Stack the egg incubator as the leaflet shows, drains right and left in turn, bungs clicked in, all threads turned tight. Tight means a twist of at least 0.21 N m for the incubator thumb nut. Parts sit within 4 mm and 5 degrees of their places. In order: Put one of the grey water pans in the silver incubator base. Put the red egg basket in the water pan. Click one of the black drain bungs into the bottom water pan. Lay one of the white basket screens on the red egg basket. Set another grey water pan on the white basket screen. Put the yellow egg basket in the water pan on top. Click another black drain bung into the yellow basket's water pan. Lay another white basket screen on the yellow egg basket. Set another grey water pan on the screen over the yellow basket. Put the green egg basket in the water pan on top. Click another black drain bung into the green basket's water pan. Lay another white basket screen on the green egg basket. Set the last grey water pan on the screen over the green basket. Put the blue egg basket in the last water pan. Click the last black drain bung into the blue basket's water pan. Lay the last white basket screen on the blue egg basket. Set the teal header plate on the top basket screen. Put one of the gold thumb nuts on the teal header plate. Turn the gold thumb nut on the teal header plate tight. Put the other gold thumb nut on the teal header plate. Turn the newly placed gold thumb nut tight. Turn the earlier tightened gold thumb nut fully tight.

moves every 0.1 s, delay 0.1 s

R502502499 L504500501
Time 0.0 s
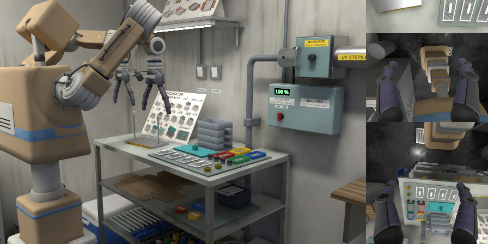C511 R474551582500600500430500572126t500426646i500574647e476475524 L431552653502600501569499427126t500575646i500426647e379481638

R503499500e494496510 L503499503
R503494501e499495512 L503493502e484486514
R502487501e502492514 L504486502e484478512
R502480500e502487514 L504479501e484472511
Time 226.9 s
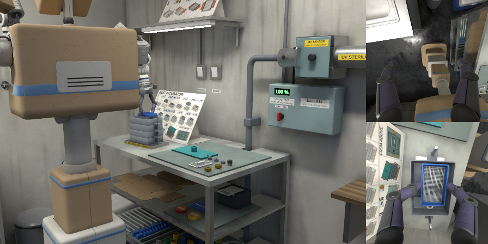C511 R455575715519597482435499424051t500481646i500549646e428474676 L314519636500600501581500558126t500575646i500426647e317442571

hold
R502506496
R503512496500501500500e505524509
R503514496e505525509
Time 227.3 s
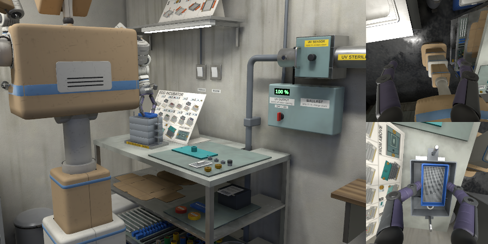C511 R455577715519597483435499424051t500481646i500549646e428477677 L314519636500600501581500558126t500575646i500426647e317442572

R502513495
R501510495
R501509494
R501506495
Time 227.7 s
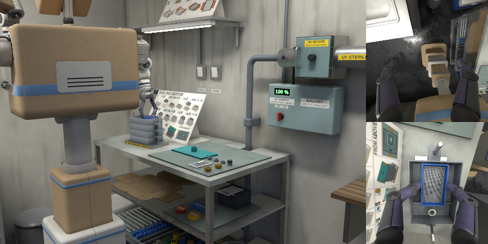C511 R456581715519597482434499425051t500481646i500549646e428480678 L314519636500600501581500558126t500575646i500426647e317442572

R501506496
R500503496
hold
Rt500506498
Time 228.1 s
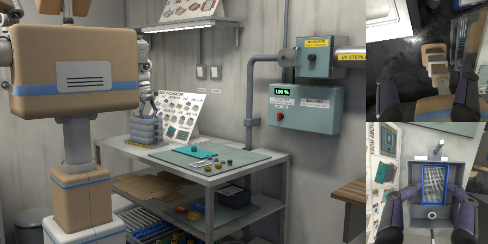C511 R456583715519597483434499425051t500482645i500549646e428481678 L314519635500600501581500558126t500575646i500426647e318442572

hold
Rt500494500i500507500
Rt500495499i500510499
Ri500512499
Rt500494500i500514498
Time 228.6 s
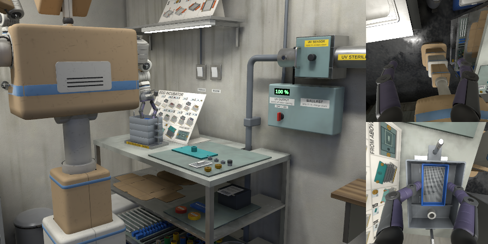C511 R456583715519597483434499425054t500481644i500552647e428481678 L314519635500600501581500558126t500575646i500426647e318442572

Rt500491501i500515497
Rt500489503i500514497
hold
hold
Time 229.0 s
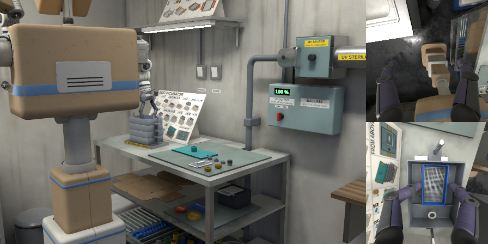C511 R456583715519597483434499425058t500481644i500555647e428481678 L314519635500600501581500558126t500575646i500426647e318442572

hold
hold
R501491496t500494502i500489500
R501478495
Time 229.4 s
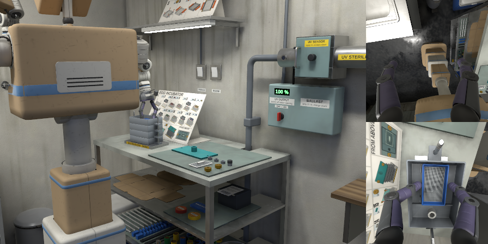C511 R456582715519597483434499425063t500477645i500556646e428480678 L314520636500600501581500558126t500575646i500426647e318442572

R504465492500499501500t500498501
R509459485i500488500
R519470472501499502500i500488500
R529486461502499503500i500488500
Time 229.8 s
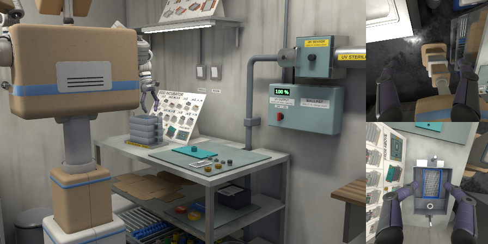C511 R460567710517597485435500424049t500475646i500540647e426469673 L314519635500600501581500558126t500575646i500426647e317442572

R536500455503499503500i500488500
R537506456503499503500i500488500
R537509456503499504500t500504499i500495499
R538512455503499504500t500500499i500496500e519506511
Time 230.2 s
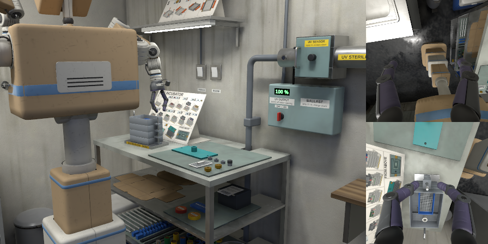C511 R474569693512599490436500423035t500476646i500527647e428468674 L314519636500600501581500558126t500575646i500426647e318442572

R538513456503499503500t500503499i500495499
R537513458503498503500t500498500i500497500
R537513458503498503500t500498501
R538514457503499504500t500498501
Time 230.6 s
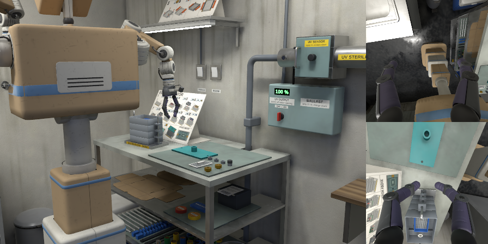C511 R489575676507600495438500422032t500476646i500524646e444471680 L314519636500600501581500558126t500575646i500426647e318442572

R537513457503499504500
R537513456503499504500
R537513457503498503500
R537514458503498503500
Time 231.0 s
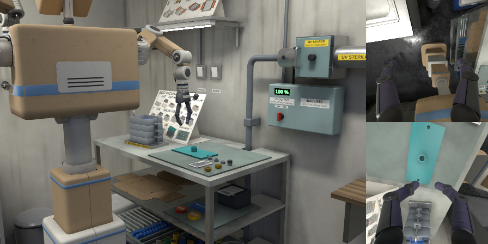C511 R504580660502600499439500421033t500475646i500524646e472478681 L314519636500600501581500558126t500575646i500426647e317442572

R538514457503499504500
R537514457503499504500
R537514457503499504500
R537514458503499503500
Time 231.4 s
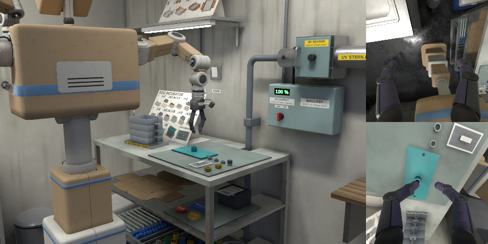C511 R520586643496600503441500420033t500475646i500524646e499487671 L314519636500600501581500558126t500575646i500426647e317442572

R537514457503499503500
R537514458504499503500
R537514459504499503500
R538515458503499503500
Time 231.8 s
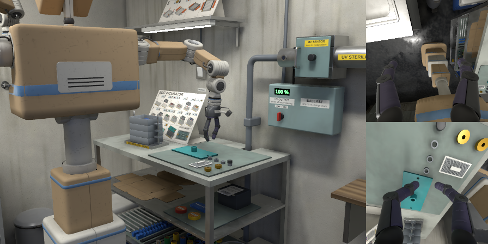C511 R534592626490599507442500419033t500475646i500524646e517498653 L314519636500600501581500558126t500575646i500426647e317442572

R538515459503499503500
R536516462503499503500
R528519470
R520520481502500500500
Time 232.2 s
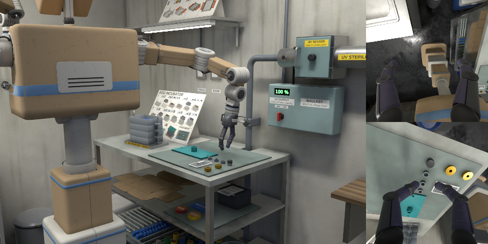C511 R548599611484598510443499418033t500475646i500524646e526507630 L314519635500600501581500558126t500575646i500426647e317442572

R512514492
hold
R503502499
hold
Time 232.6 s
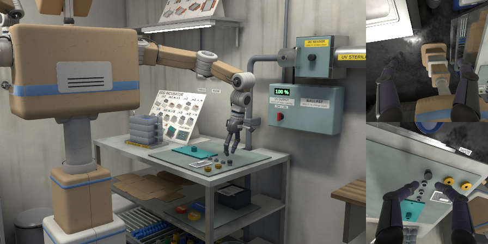C511 R550602609485598511443500418033t500475646i500524646e527509625 L314520636500600500581500558126t500575646i500426647e317442572

R503503498500500500500
R503511497
R503520496
R503523496e498503507
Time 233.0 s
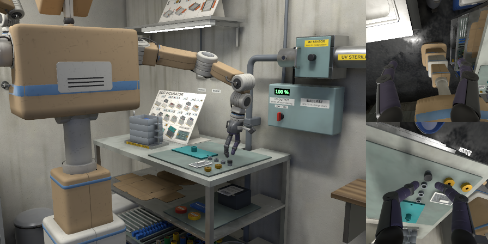C511 R550604609485598511443500418033t500475646i500524646e527510624 L314520636500600501581500558126t500575646i500426647e317442572

R503520497
R503513499
hold
hold
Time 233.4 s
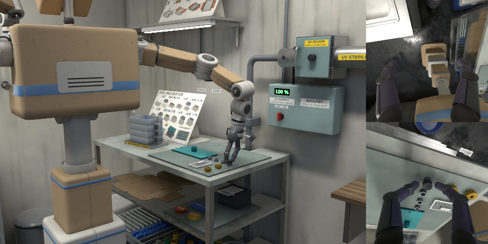C511 R550611608485598511443500418033t500475646i500524646e527513620 L314519635500600501581500558126t500575646i500426647e317442572

hold
Rt500505500i500496500
hold
Rt500505500i500496500
Rt500505500i500496500
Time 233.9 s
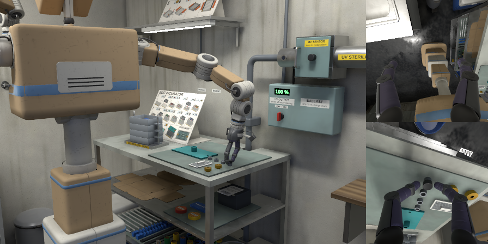C511 R550611608485598511443500418026t500479646i500521646e527513620 L314520635500600501581500558126t500575646i500426647e317442572

Rt500505500i500496500
Rt500505500i500496500
R502502498t500501500i500499500
Rt500506498i500491497
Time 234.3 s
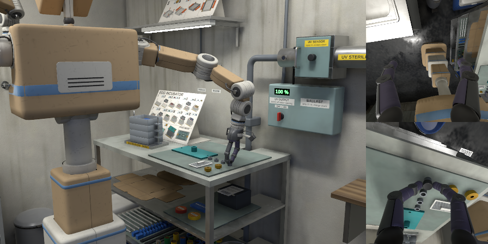C511 R550611608485598511443500418019t500484647i500519647e527513620 L314520636500600501581500558126t500575646i500426647e317442572

Rt500511495i500483493
Rt500515493i500477490
R502495499i500479491
R501484500t500515494i500478491
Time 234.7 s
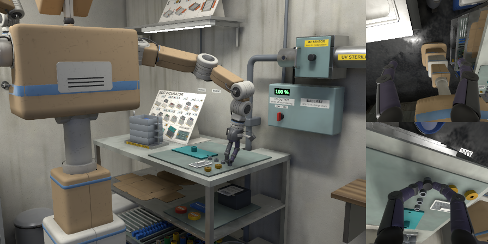C511 R550610608485598511443500418016t500485645i500518646e527513621 L314520635500600501581500558126t500575646i500426647e317442572

R497474505
R488470513500500501500
R479470522
R472474531500501501500
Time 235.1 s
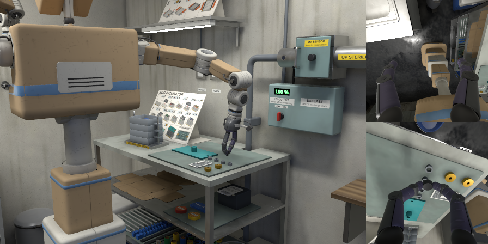C511 R545598614485598511443500418016t500485646i500518646e525505634 L314520635500600501581500558126t500575646i500426647e317442572

R468477536
R466478537500501501500
R465479537
R465479536501501501500e461470550
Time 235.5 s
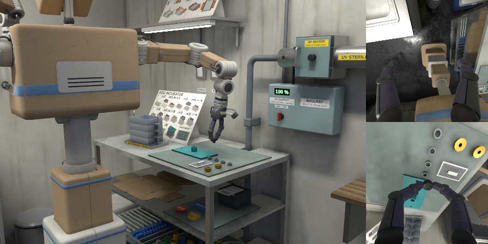C511 R531588630486598511442500419016t500485646i500518646e516497654 L314520636500600501581500558126t500575646i500426647e317442572

R465478537e458463545
R466477538501501501500e454455540
R467478536500501501500e450457535
R466477536500502501500
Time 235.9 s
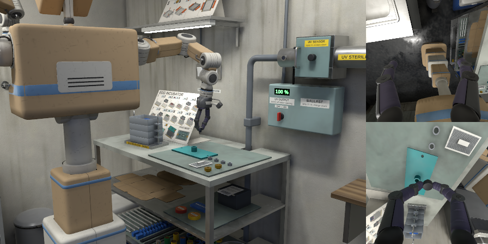C511 R517579646486598512441501420016t500485646i500518646e502483668 L314520636500600501581500558126t500575646i500426647e317442572

R466478536
R466478535
R465478536500501501500
R466479536
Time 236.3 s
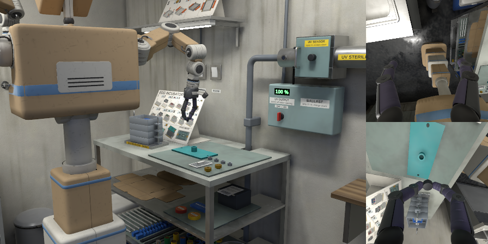C511 R502570662486598512439501421016t500485646i500518646e481471676 L314520636500600501581500558126t500575646i500426647e317442572

R466481537
R465484538501501501500
R464490538
R464495539500501501500
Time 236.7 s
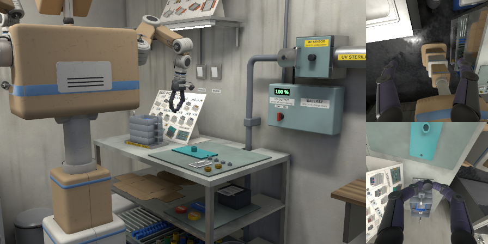C511 R487563678486598512438501422016t500485646i500518646e459464678 L314520636500600501581500558126t500575646i500426647e317442572

R463500539500501501500
R462503540
R462504538501501500500
R462502537
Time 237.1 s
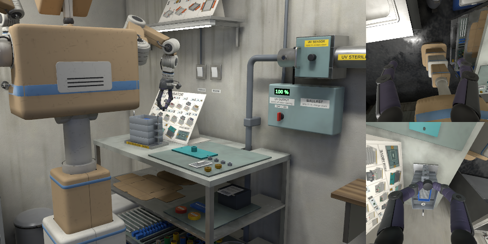C511 R471564696485598511437500422016t500485646i500518646e441465677 L314520636500600501581500558126t500575646i500426647e317442572

R460501536501502500500
R459501535
R459500534e477507494
R460499533501501500500
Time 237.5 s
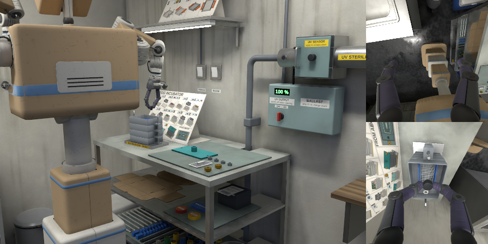C511 R454565711486598512436500423016t500485646i500518646e429467674 L314520636500600501581500558126t500575646i500426647e317442572

R462505532
R466518527501501500500
R478527517
R490530507
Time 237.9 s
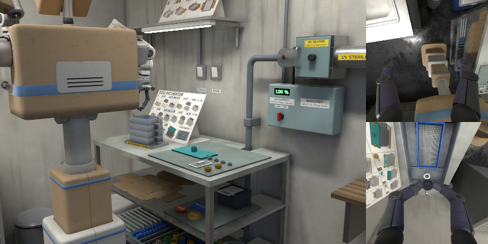C511 R440571724486598512435500424016t500485646i500518646e425472674 L314520636500600501581500558126t500575646i500426647e318442572

R500524499
hold
R502503496
hold
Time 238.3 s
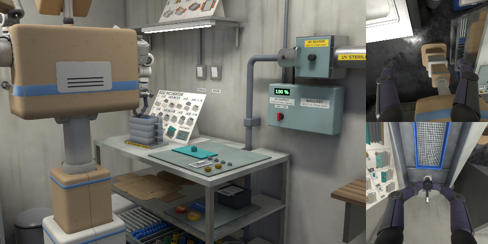C511 R439578724486598513435501424016t500485646i500518646e425477676 L314519636500600501581500558126t500575646i500426647e318442571

hold
R501502497
R501504497
R501505496
